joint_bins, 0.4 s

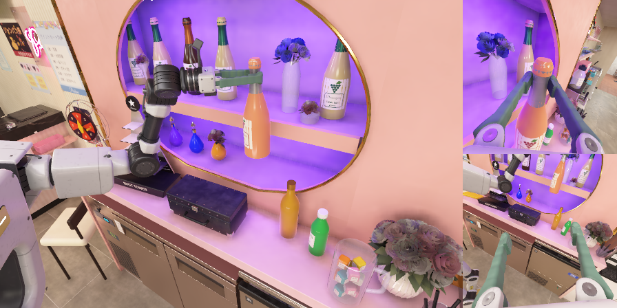R joints 21 69 32 123 -59 38 -120, 423 -331 413, 40 89 -21, 87 -31 38, 124. L joints 87 12 -10 88 -40 -67 -129, 791 236 625, 99 -11 -3, -11 -99 0, 30. Torso joints 573. Camera 583 -468 843, 14 83 -55, 98 -21 -7

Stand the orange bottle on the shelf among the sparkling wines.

128 128 127 128 128 128 128 255 166 137 120 95 132 117 127 2 128
